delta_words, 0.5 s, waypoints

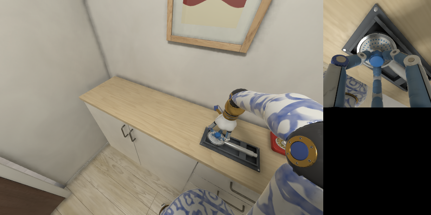R 301 538 348, 0 100 0, 96 0 -30, 25, tips 0 -21 146, 18 10 146, -17 10 146. Base. Camera 596, 0 69 72, 100 0 0

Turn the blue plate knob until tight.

R up 1 near 1 cw 60 close 15t500509496i490493496m510491495 B500500500
